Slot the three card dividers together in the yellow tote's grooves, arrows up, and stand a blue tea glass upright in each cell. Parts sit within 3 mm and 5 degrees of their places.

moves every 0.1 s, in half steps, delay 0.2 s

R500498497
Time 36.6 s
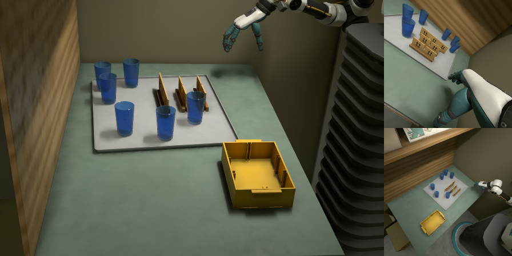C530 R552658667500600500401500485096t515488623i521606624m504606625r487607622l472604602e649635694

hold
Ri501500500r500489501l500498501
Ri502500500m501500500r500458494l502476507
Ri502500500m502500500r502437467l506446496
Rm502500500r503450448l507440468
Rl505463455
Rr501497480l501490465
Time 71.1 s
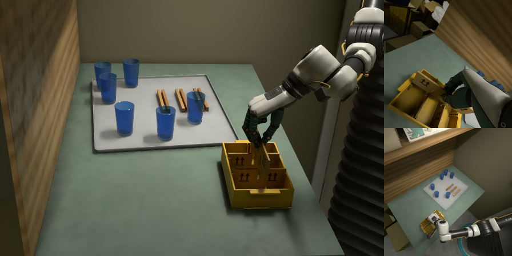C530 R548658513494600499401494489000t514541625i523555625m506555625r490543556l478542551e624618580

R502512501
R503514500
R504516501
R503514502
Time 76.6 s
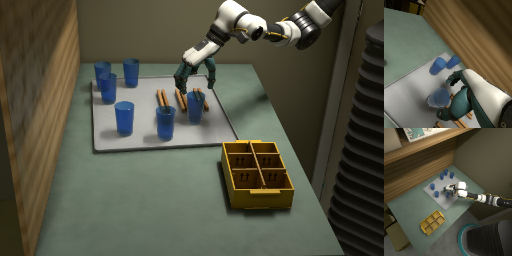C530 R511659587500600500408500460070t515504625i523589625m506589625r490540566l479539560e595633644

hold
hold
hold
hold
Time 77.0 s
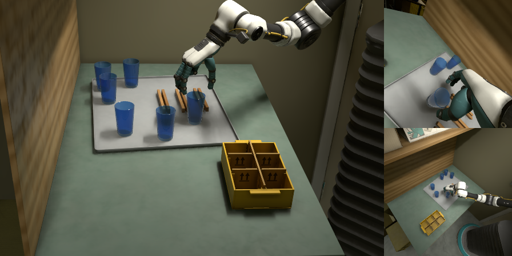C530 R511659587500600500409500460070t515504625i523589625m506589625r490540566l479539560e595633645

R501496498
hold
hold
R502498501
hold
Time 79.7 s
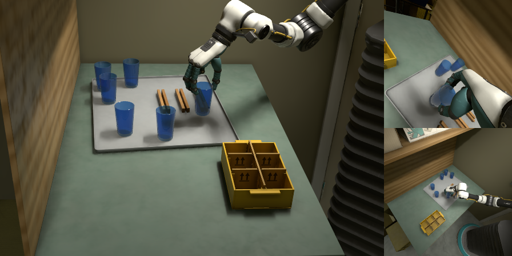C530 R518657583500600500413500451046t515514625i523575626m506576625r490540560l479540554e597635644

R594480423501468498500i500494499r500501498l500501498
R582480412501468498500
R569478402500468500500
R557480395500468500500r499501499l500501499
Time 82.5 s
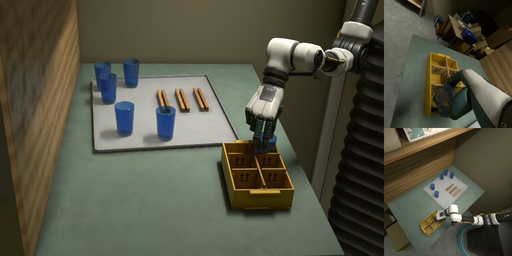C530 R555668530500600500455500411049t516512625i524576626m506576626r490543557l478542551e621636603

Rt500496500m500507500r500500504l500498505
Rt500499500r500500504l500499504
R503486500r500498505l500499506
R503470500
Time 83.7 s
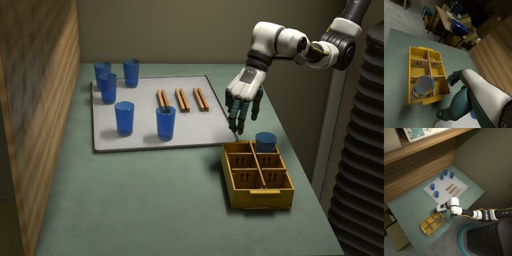C530 R539661543501600500440501420070t515504625i524589626m507590625r490541566l479539560e611636611

R499496502500502503500
hold
hold
R503498502500500500500 B500499501
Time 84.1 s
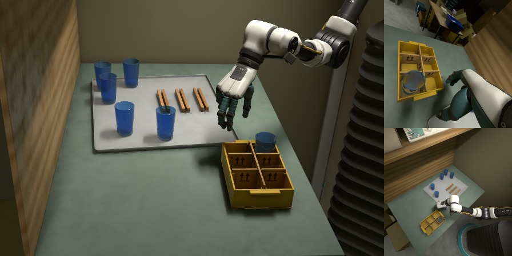C530 R537661545500600500437500422070t515504625i524589626m507590625r490541566l479539560e609635612

B503491507
B508477519
B514462532
B518453539
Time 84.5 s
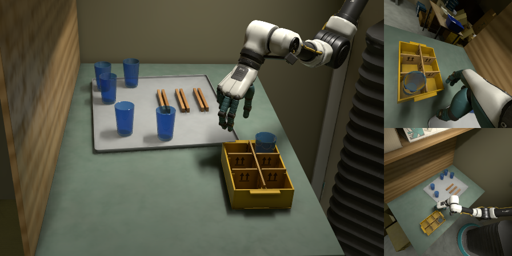C530 R537660543500600500438500421070t515504625i524589626m507590625r490541566l479539560e608636612

B518452539
B516458534
B511470526
B505486513
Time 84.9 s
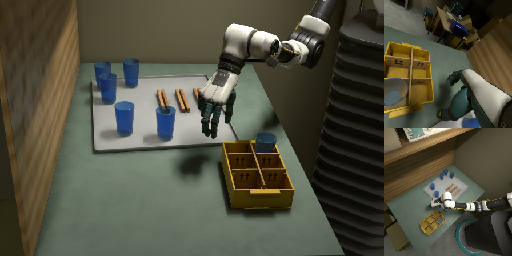C530 R523662535501600500447500415070t515504625i524589626m507590625r490541566l479539560e591636611

R520488497
hold
hold
hold
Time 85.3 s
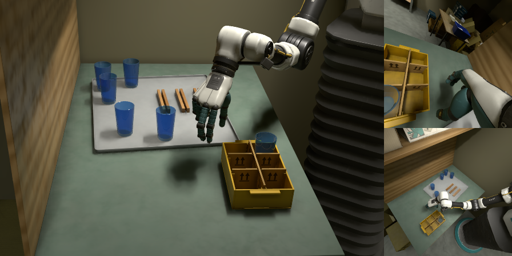C530 R523661530500600500450500413070t515504625i524589626m507590625r490541566l479539560e584636608

hold
hold
hold
hold
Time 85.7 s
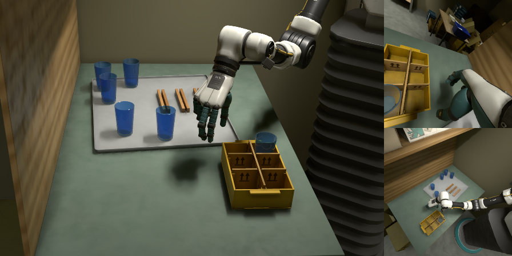C530 R522661531500600500450500413070t515504625i524589626m507590625r490541566l479539560e583636609

hold
hold
R478494516500508500500
R450492530500516500500
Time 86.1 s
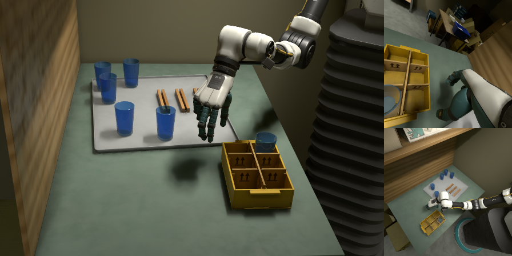C530 R522661531500600500450500413070t515504625i524589626m507590625r490541566l479539560e584636609

R423488545500522500500
R412488554500526500500
R405486559500530500500
R405484559499532502500
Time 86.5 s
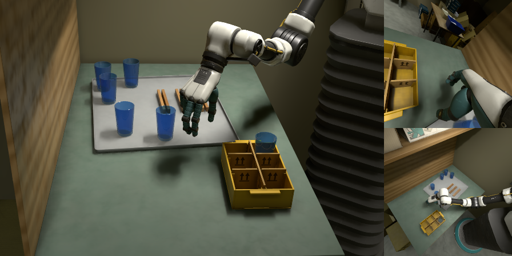C530 R511660537500600500441501419070t515504625i524589626m507590625r490541566l479539560e578634612

R405484559499532502500
R404484560502530501500
R404484557500530500500
R402484559499530502500
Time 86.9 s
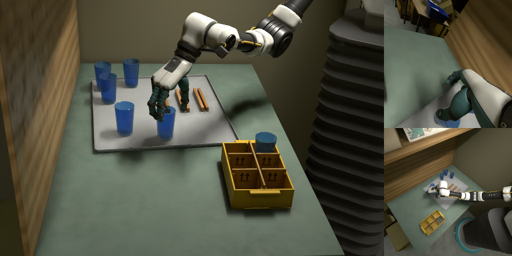C530 R492658549500600500425500434070t515504625i524589626m507590625r490541566l479539560e567630618

R402488559499532502500
R408494558502530501500
R424506548502524501500
R446516535500516503500
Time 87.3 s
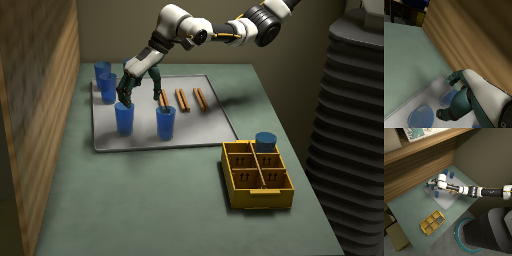C530 R469656562501600500412501453070t515504625i524589626m507590625r490541566l479539560e556620619

R473514519
hold
hold
R504496501
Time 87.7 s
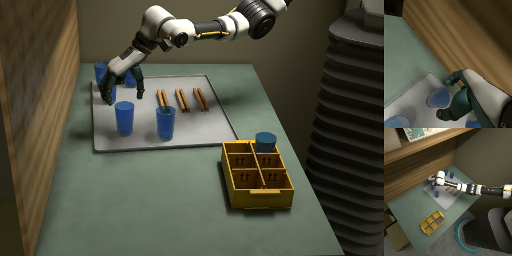C530 R461659566500600500409500460070t515504625i524589626m507590625r490541566l479539560e553616618

hold
hold
R503508500
R504520501500502500500t500504500i500496500m500495500
R504528501
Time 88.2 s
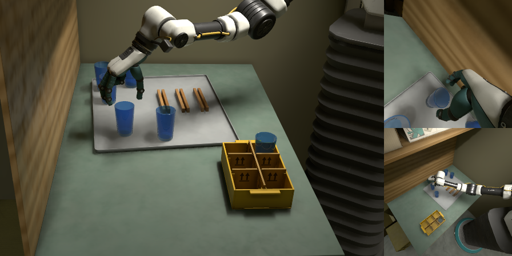C530 R461659566500600500409500459070t515504625i524589626m507590625r490541566l479539560e553616618

R504526501i500496500m500495500
R504520501500500500500t499504500i500496500m500495500
R503512502i500496500m500495500
R502506501t500503500i500496500m500495500
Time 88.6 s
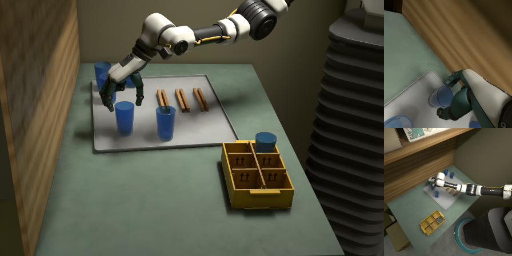C530 R461665566500600500408500460062t516508625i524585626m506585625r490541566l479539560e554616617

Rt500504500i500495500m500495500
R504498501i500495500m500495500
Rt500504500i500495500m500495500
Rt500499500i500494500m500499500
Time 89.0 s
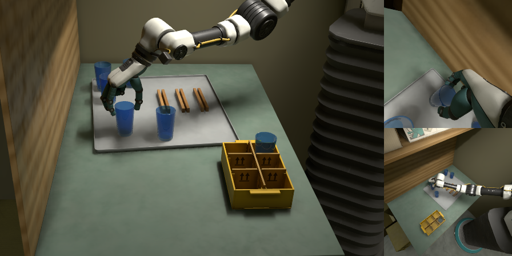C530 R461667566500600500408500460053t515511625i524580626m506579626r490541566l479539560e554616616

Ri500494500
Rt500503499i500499499m500498499
Rt501510499i499499499m500496499r500500498l500501499
Rt501515498i499497499m500494498r500500497l500500497
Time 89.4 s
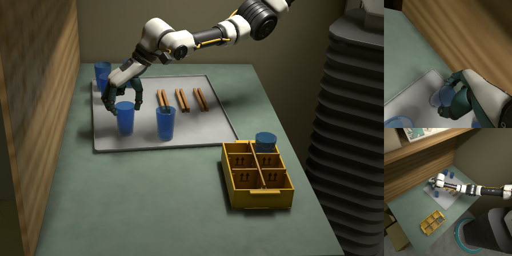C530 R461667566500600500408500460049t515511625i524574626m506576626r490541566l479539560e554616616

R503494502t501513499i499495500
Ri500493499m500493498r500500497l501500497
Rt500512499r500500497
Rl501501498
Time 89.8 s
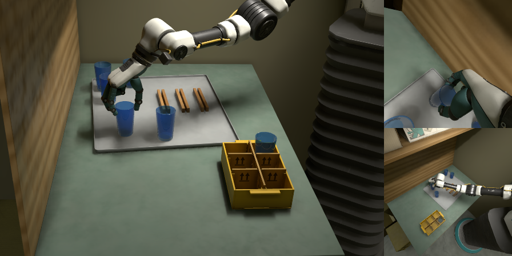C530 R461667566500600500408500460047t515514624i524575625m506576625r490540564l479539557e554616616

Ri499495499r500500497l500500498
hold
R504484501r500500497l500500498
R504464501
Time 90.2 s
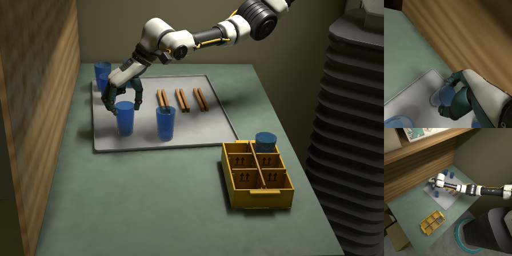C530 R461667566500600500408500460046t515513624i524574625m507575625r491540560l479539554e554616616

R517444488500494500500
R538436466500486500500t501513499r499501498l500501499
R564442443500478500500
R580454425500474500500
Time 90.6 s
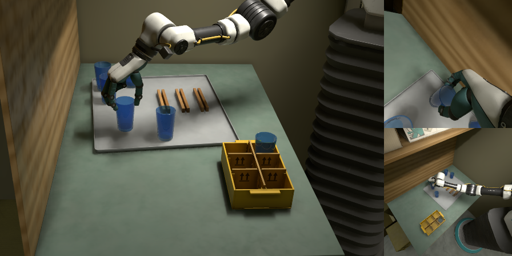C530 R462662566500600500409500459047t515513624i524574625m507575625r491540558l479540553e554617617

R588462416500472500500r500502499l500501499
R590468418500472500500
R595472424500472500500
R601472433501472498500
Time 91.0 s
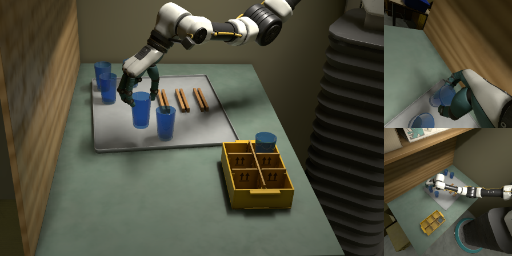C530 R476653552500600500417500445046t515513624i524574625m507575625r490542556l478541551e558620614

R606472443501474498500
R612472452500474500500
R616472463498472499500
R619472472498472499500
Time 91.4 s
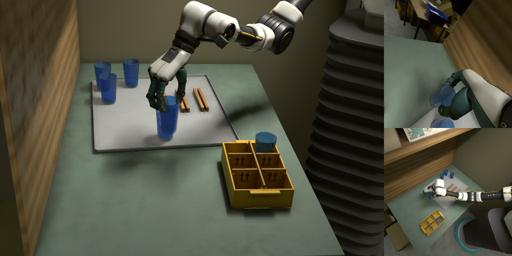C530 R495648538500600501429500430046t515513624i524574625m507575625r490543556l478541551e567624607

R621474479500472500500
R625478484501472498500
R614484489501476498500
R596494490501482498500
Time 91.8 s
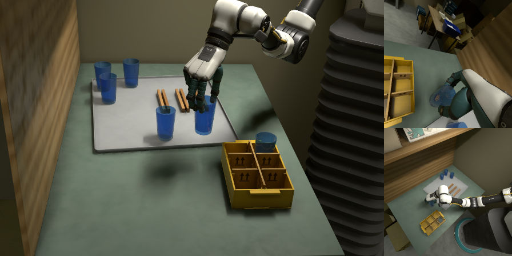C530 R518643532499600500443500418046t515513624i524574625m507575625r490543556l478541551e579631604

R566502492500488500500
R532500497
hold
hold
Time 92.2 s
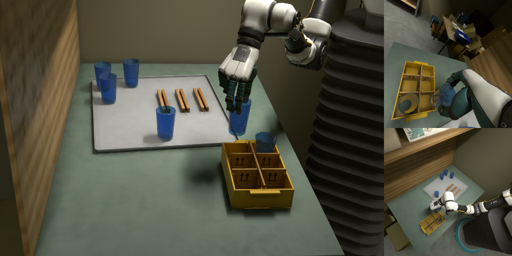C530 R537642529500600500454500411046t515513624i524574625m507575625r490543556l478541551e592635601

hold
hold
hold
R506496499
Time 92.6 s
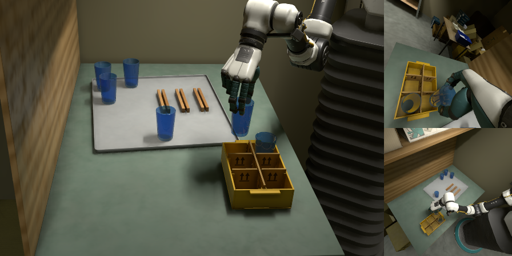C530 R538642530500600500455500411046t515513624i524574625m507575625r490543556l478541551e593635602

hold
hold
hold
R503524500
R503550500
